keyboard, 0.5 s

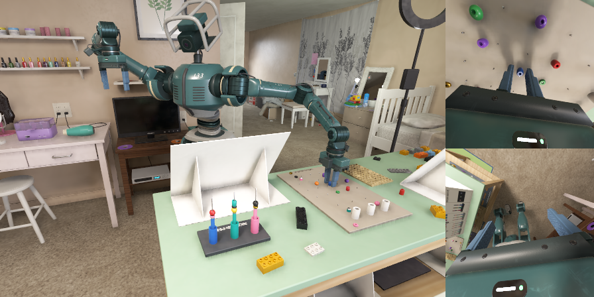R -439 100 1008, 0 100 0, -89 0 46, 110. L 446 480 886, 0 100 0, 41 0 -91, 25. Base. Camera 504, 0 35 94, 100 1 0

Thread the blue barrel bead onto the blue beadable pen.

L> x25
